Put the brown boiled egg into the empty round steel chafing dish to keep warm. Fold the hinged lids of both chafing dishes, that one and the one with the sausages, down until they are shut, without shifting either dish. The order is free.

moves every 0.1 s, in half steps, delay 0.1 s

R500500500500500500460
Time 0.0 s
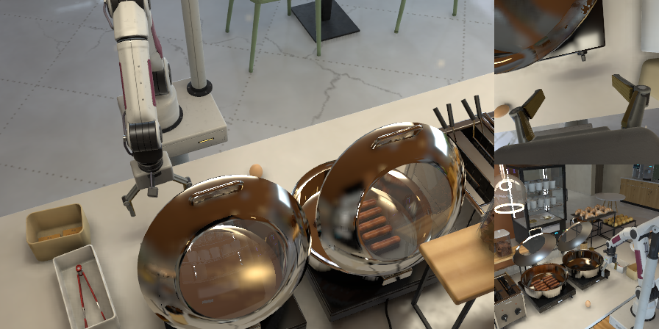C549 R431818487500600500406500465144

R509500508500498500460
R524500517497494499460
R550500537497486497500
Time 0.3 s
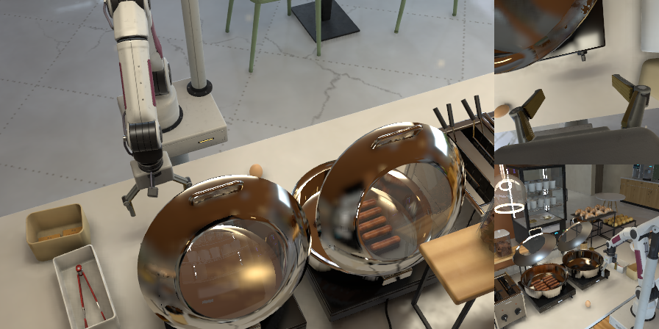C549 R432818487500600500406500465144

R575502558497478497500
R597502574494472496460
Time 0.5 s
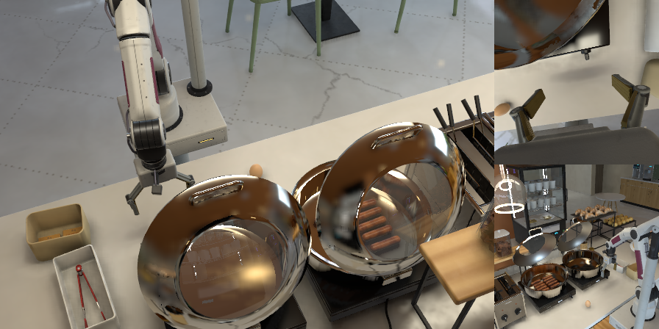C549 R435818489500600499407500462137

R609502585494468496471
R615502589494466494500
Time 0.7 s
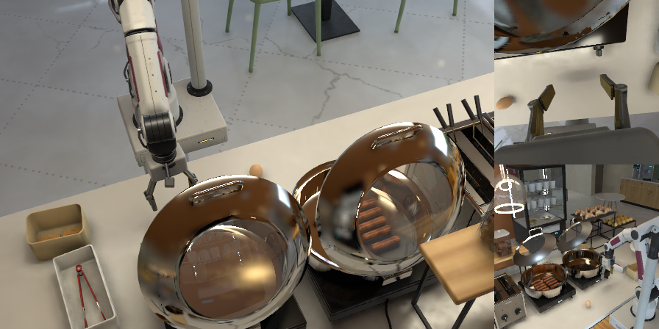C549 R442819494501600498410500456104

R617502590494464494500
R620502592496464493500
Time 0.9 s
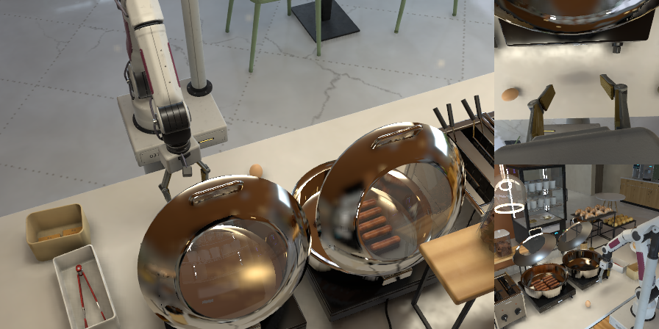C549 R451819501502600496415500447104

R619502590496466493500
R617506590496468493500
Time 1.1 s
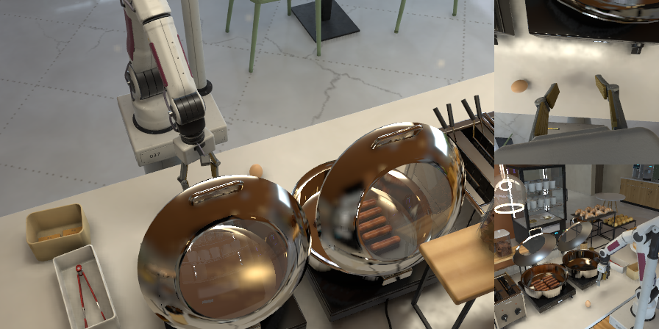C549 R461819509504600494421500439085

R615508589496470493500
R612512588496472493500
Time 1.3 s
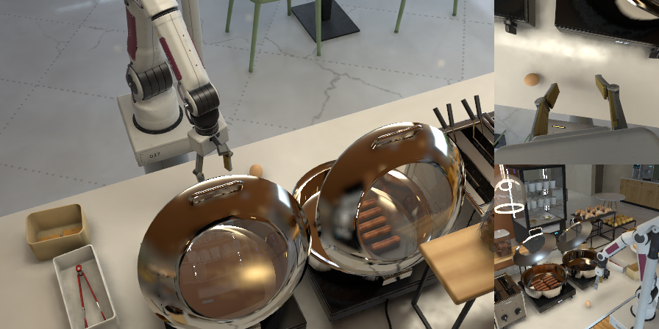C549 R471819516506600493427500432085

R609516585498476494500
R597518574498480494500
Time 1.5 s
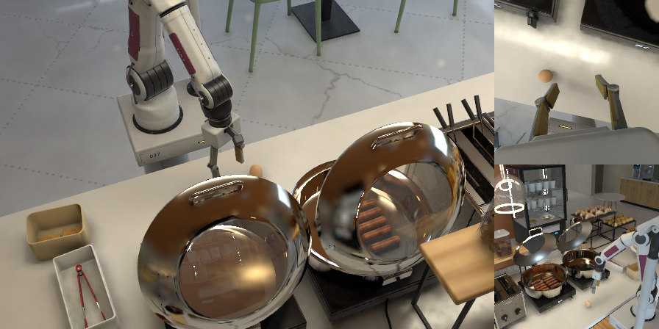C549 R480820523508599492433499426085

R578516559501486496500
R555512541501490496500
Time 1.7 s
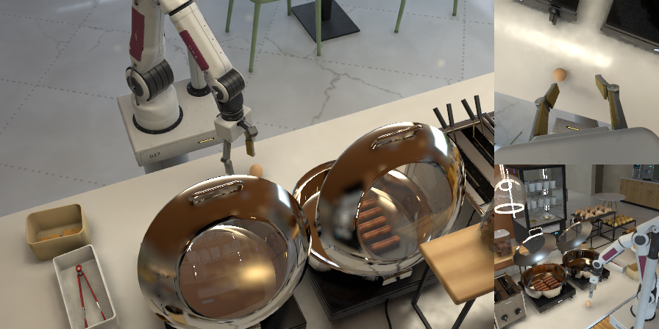C549 R488822530509599491437499422085

R536508526
R519504515
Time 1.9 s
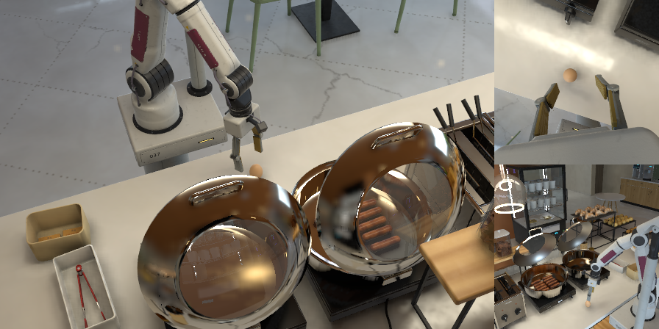C549 R494823534510599492440499420085

hold
R503502501
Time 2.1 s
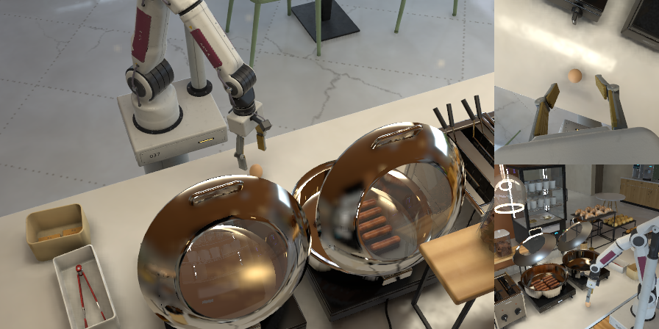C549 R496823536511599492441500419085

hold
hold
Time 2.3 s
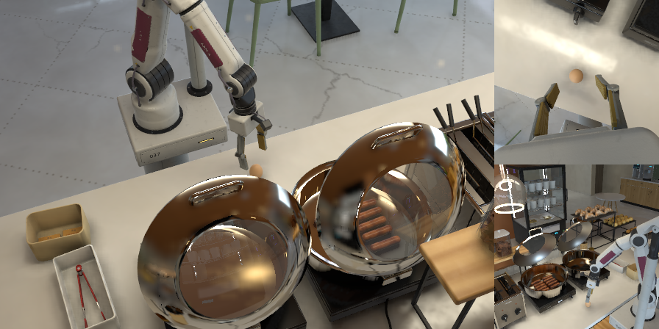C549 R496823536511599492441500419085

hold
R500512500
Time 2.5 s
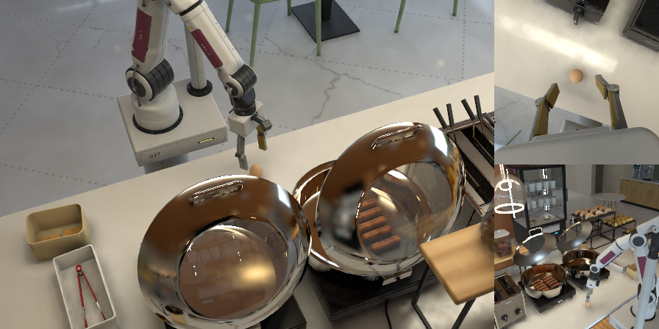C549 R496823536511599492441500419085

R502528499
R502550499
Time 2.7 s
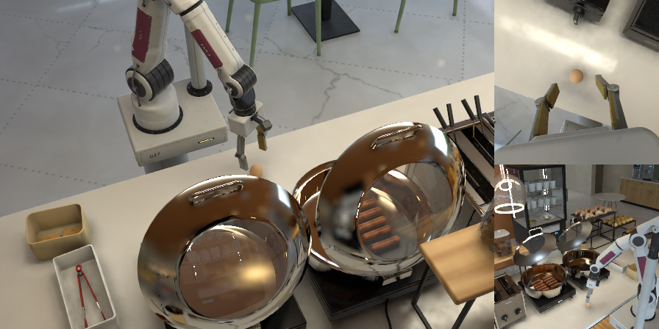C549 R496824536511599492441500419085

R504564499
R503570497
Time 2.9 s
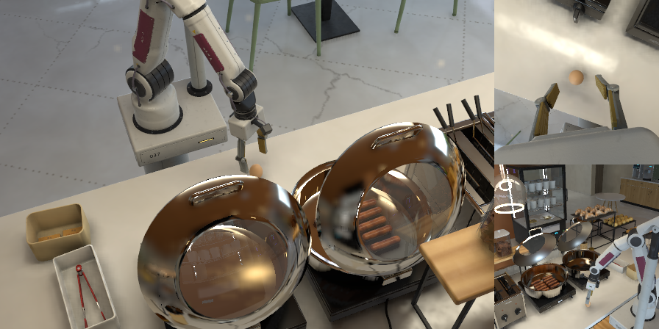C549 R496828536511599492441500419085

R505566496
R505556496
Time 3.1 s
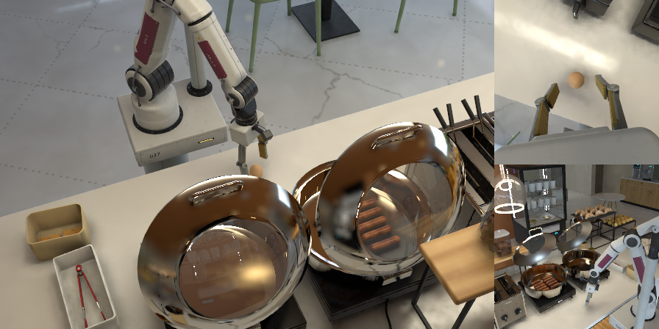C549 R497834535511599492441500419085

R505542496
R503526497
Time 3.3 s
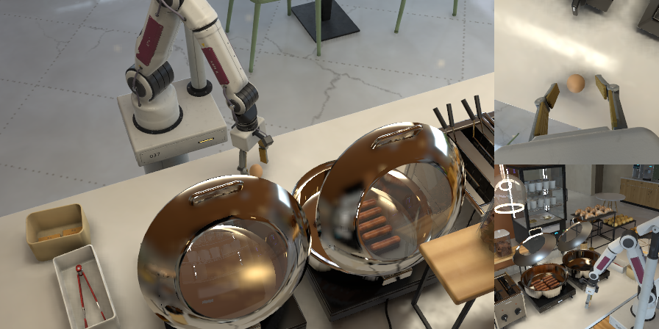C549 R497839535511599492441500419085

hold
R500504500
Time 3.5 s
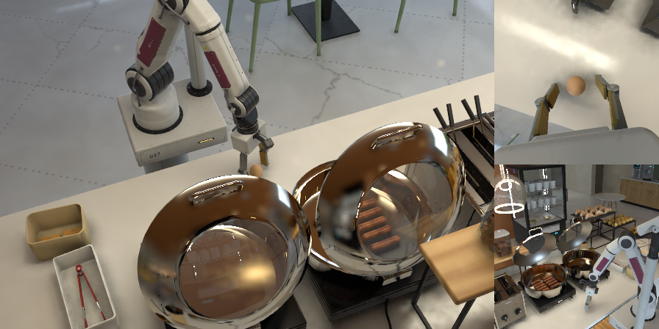C549 R497841535511599492441500419085

hold
hold
R500500500500500500460
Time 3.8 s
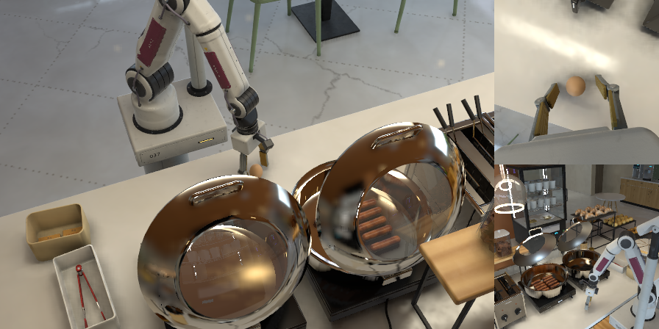C549 R497841535511599492441500419085

R500500500500500500460
R500500500500500500460
hold
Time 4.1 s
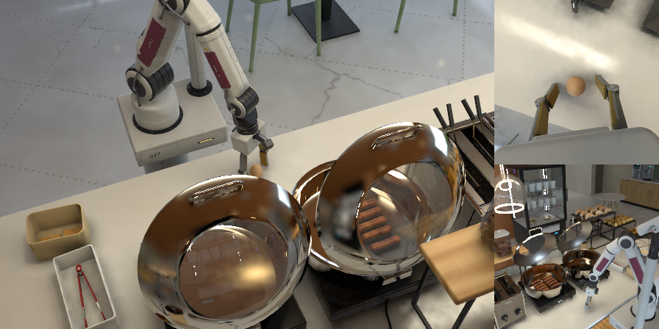C549 R497841535511599492441500419085

R500500500500500500460
R500500500500500500479
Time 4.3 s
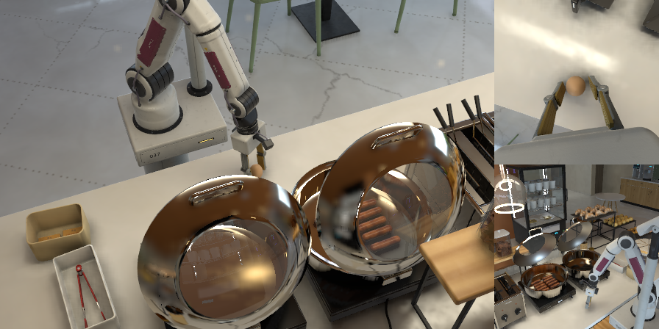C549 R497841535511599492441500419045

hold
hold
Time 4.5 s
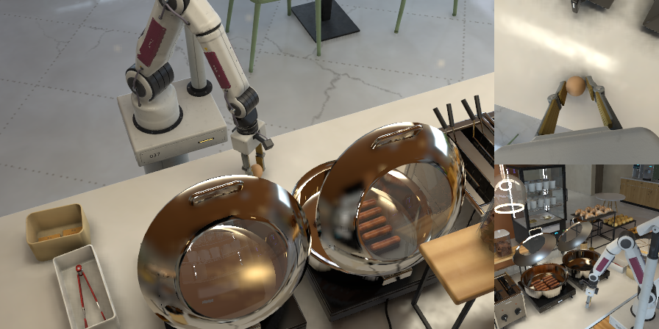C549 R497841535511599492441500419042

hold
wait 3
R500480500
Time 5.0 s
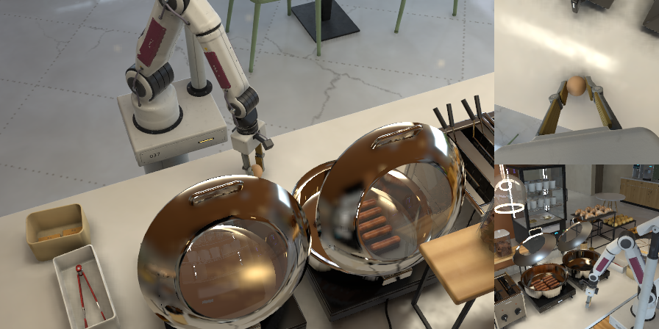C549 R497841535511599492441500419040

R499458498
R500424494497502499500
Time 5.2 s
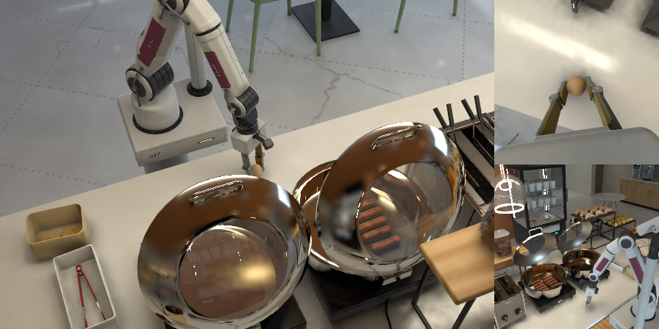C549 R497840535511599492441500419040

R496400489497504499500
R489382472497508497500
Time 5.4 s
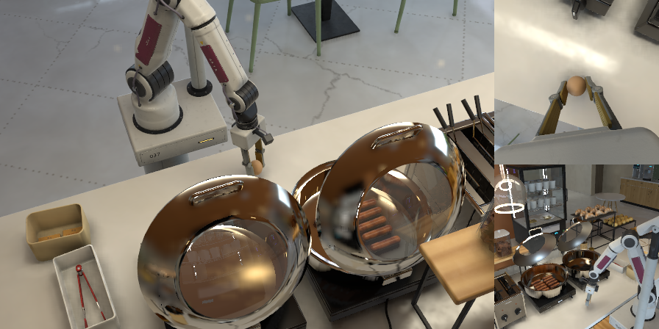C549 R497834534512599492440500420040

R481378454497512497500
R471384429494516496500
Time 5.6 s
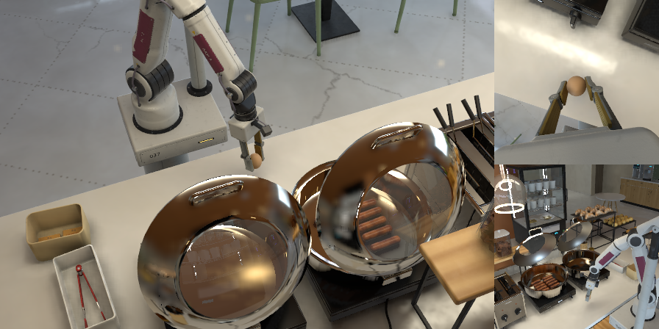C549 R496824532513599490439500421040

R463394411494520496500
R458402396492522494500
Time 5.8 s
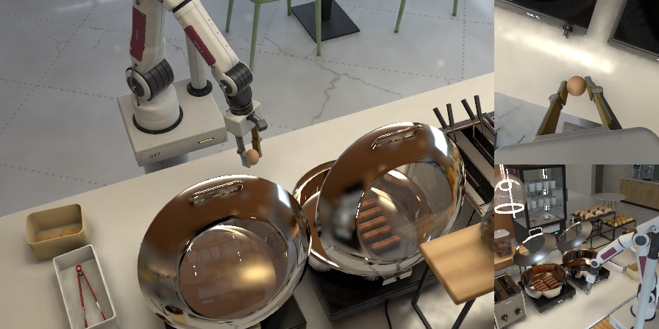C549 R494814527514598489435500424040

R454410389492524494500
R454418383492524494500
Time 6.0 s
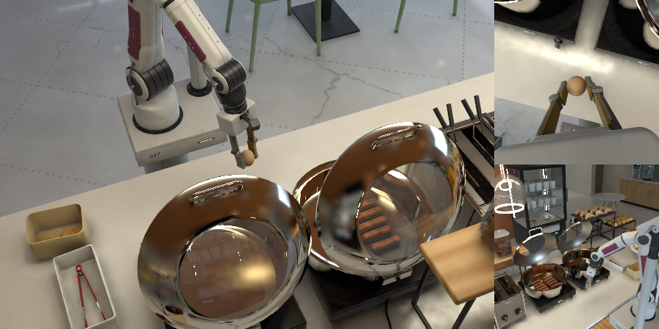C549 R491806518515598486431500428040

R450428377492526496500
R448440372492528496500
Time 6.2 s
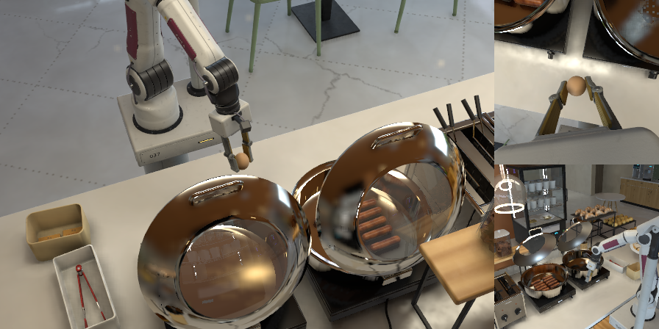C549 R487800509516597483426501433040

R444450367492528496500
R443464363493528498500
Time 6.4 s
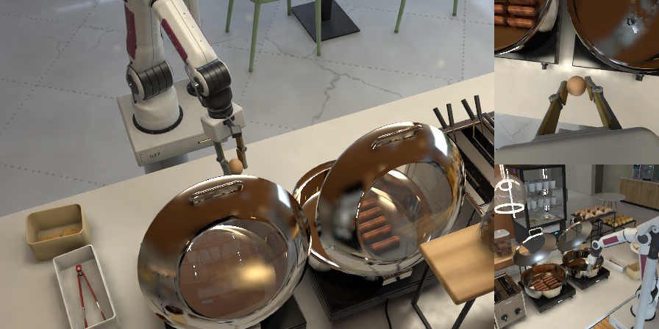C549 R483794498516597481421501439040

R445476360493530498500
R445490360496530499500
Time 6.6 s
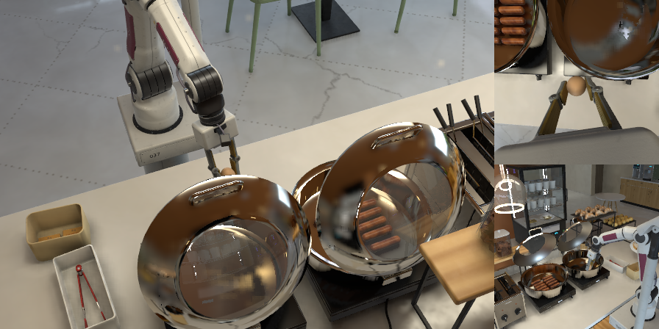C549 R478791487515596478416501445040

R445500360496530499500
R446518364498528501500
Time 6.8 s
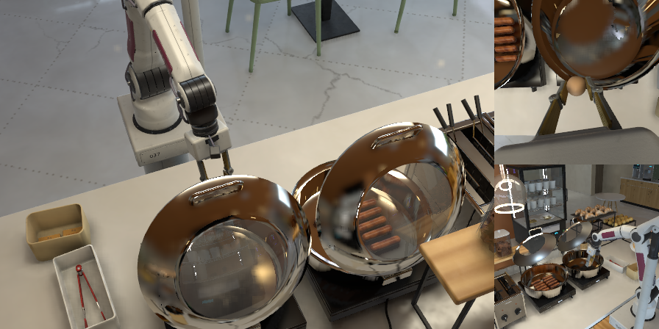C549 R473790476513596476412501453040

R453538372501526502500
R466568395503520503500
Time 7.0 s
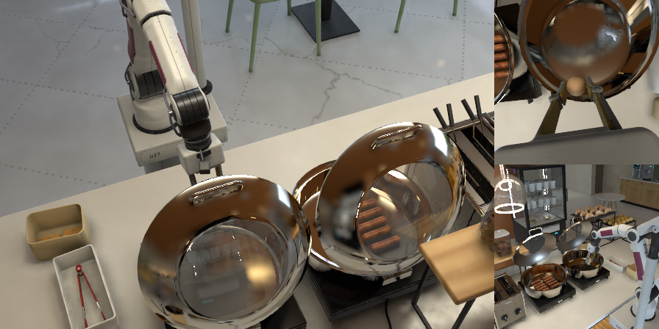C549 R469791465512596475408501460040

R482592419508514504500
R495610445510506505500
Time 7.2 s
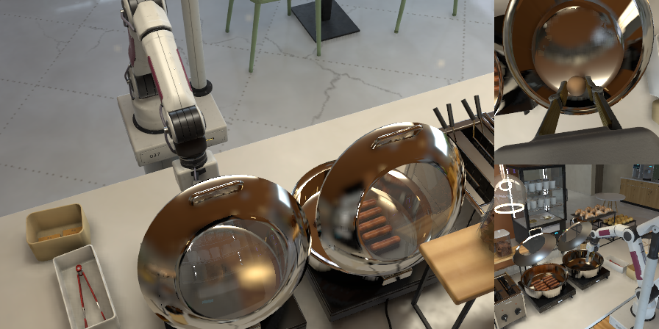C549 R466797456509597476406501465040

R504614461512502505500
R507606475510500505500
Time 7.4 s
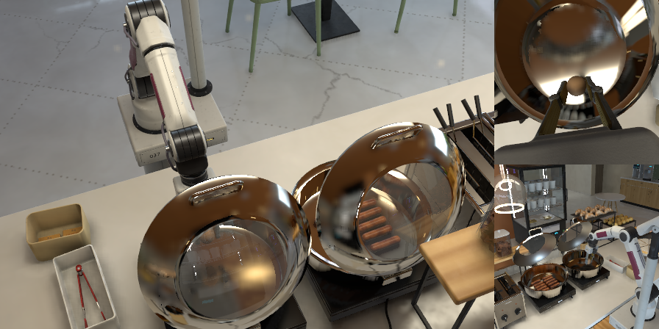C549 R466806452508598480406500467040

R505590484508500504500
R504570492
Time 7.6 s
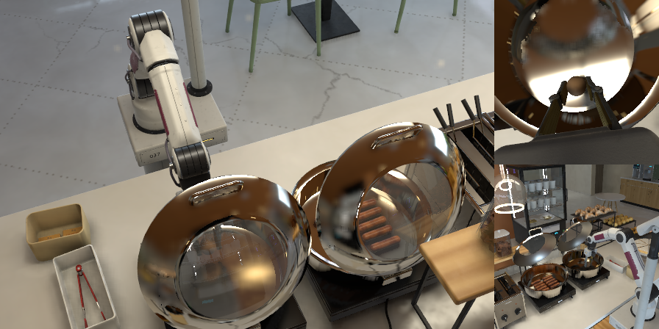C549 R466814449506598483406500467040

R501550497
R502528499
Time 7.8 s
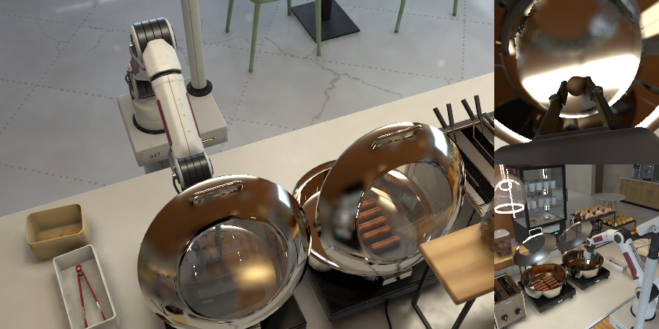C549 R466820449505599484406500467040

R500514500
hold
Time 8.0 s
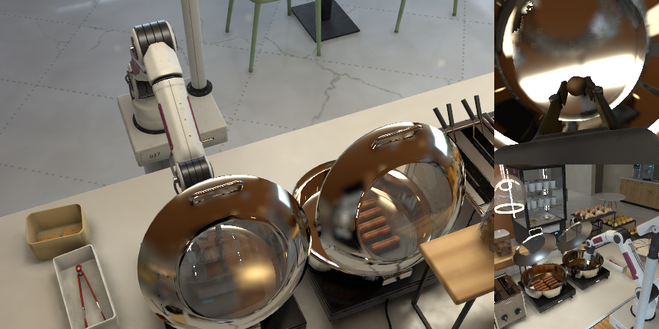C549 R467823449505599484406500467040

hold
hold
R500500500500500500522
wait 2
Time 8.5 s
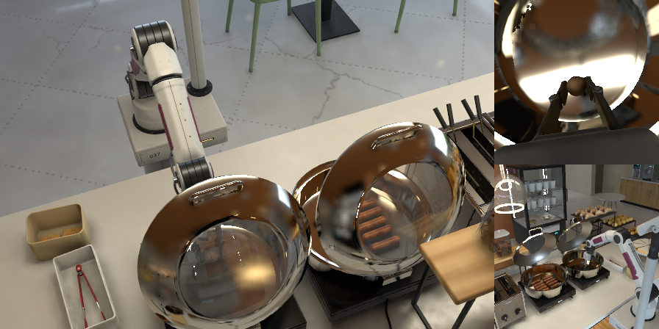C549 R467823449506599484406500467040

hold
hold
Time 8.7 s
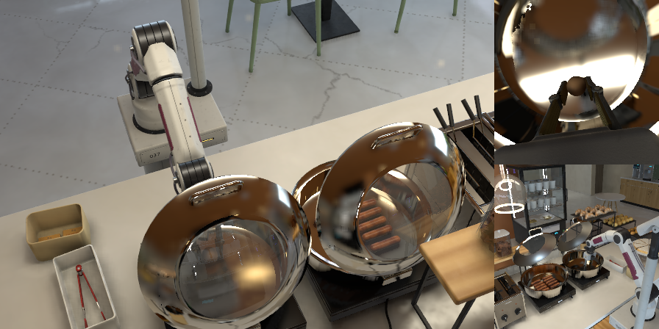C549 R467823449506599484406500467046

hold
hold
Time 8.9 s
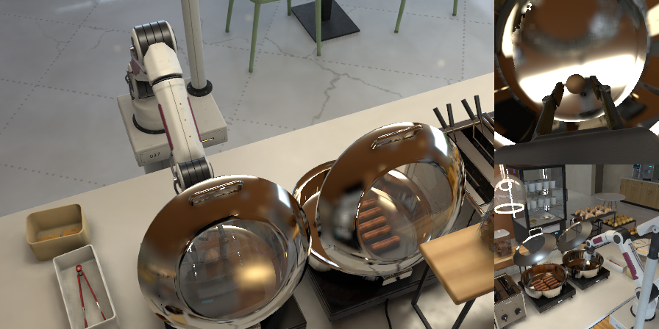C549 R467823449506599484406500467062

hold
R499482503497502497500
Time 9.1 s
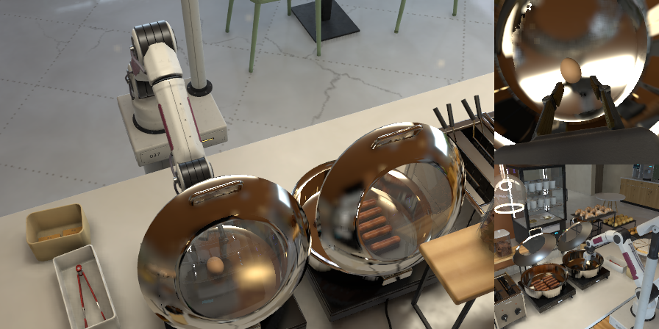C549 R467823449506599484406500467062

R498462507492506494500
R497428509487510487500
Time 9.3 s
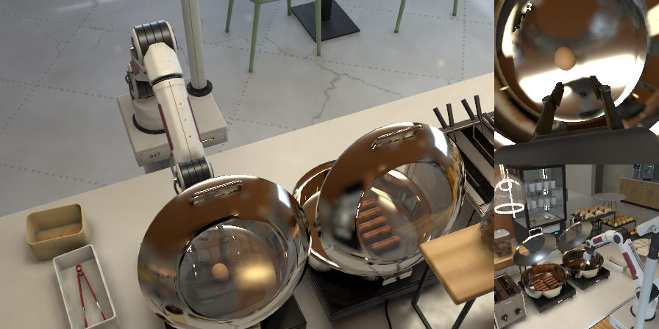C549 R467822449506598483406500467062

R497406509484516482500
R499386504484522478500
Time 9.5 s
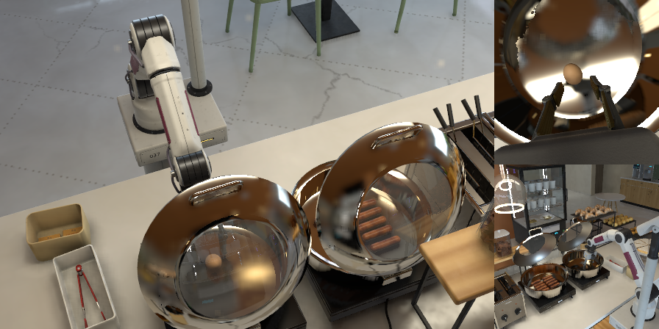C549 R466818450508598480405501469062

R503380501487530473500
R503380497490534470500
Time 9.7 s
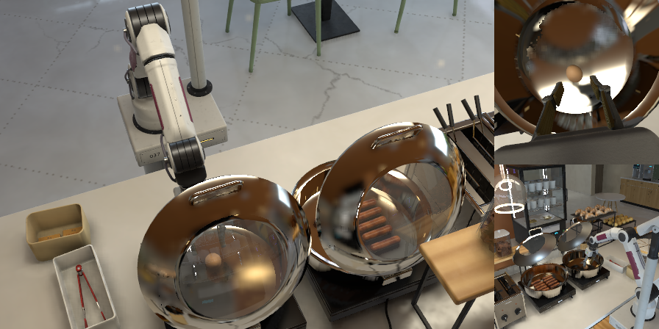C549 R466809450513596475404506474062

R502382493492536469500
R503384491494536468500
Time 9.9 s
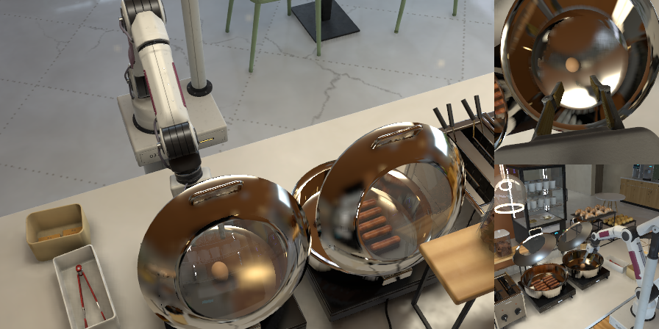C549 R466799450518594470402513483062

R505384490494536468500
R505386490494536468500
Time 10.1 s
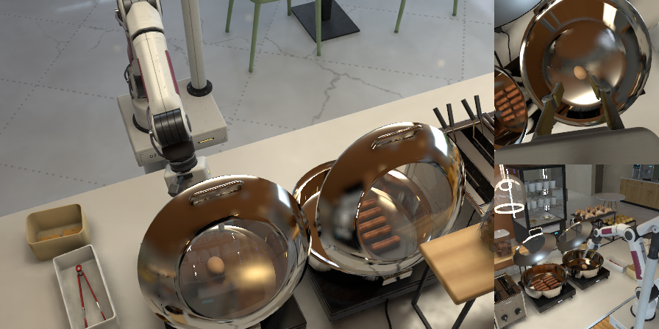C549 R467787449524591465403524495062

R503386491494538468500
R505386490493538466500
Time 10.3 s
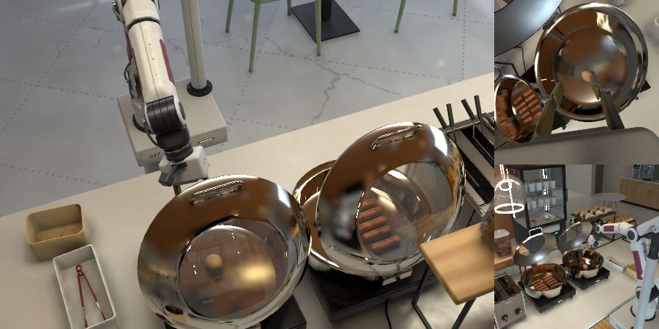C549 R467780448527589462405530502062

R505384490491538467500
R503386491492536469500
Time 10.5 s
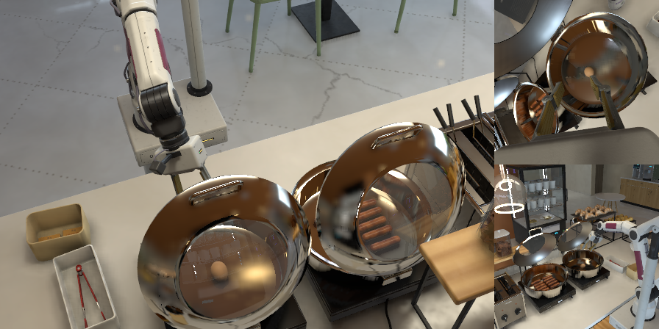C549 R467771448531585458409539512062

R503384491492536469500
R503384491494536468500
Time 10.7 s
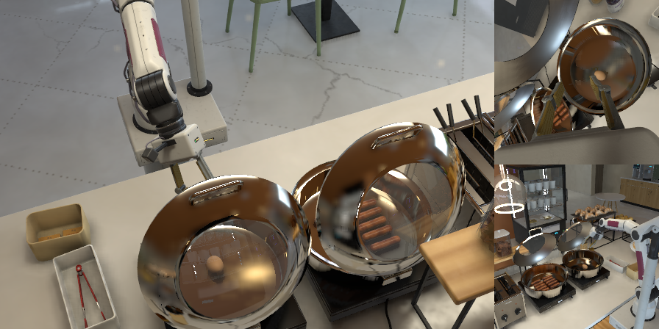C549 R468761447533581452414547521062

R503384491493538466500
R503384491493538466500
